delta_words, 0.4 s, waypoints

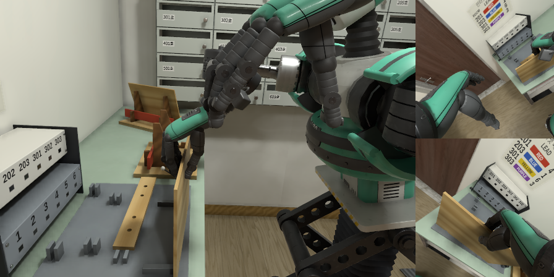R -37 259 537, 0 100 0, -99 0 -10, 1, tips 15 38 124, 21 55 125, 4 53 126, -13 51 122, -28 51 109. L 71 68 285, 1 100 0, 100 -1 -1, 96, tips 15 12 123, 21 -106 124, 4 -106 125, -13 -107 122, -28 -104 102. Base. Camera 423, 2 32 95, 100 -5 0

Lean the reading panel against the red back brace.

R up 19 tipaway 0 close 1t502519492i499490496m501495498r501496499l500500500 L right 0 B500500500
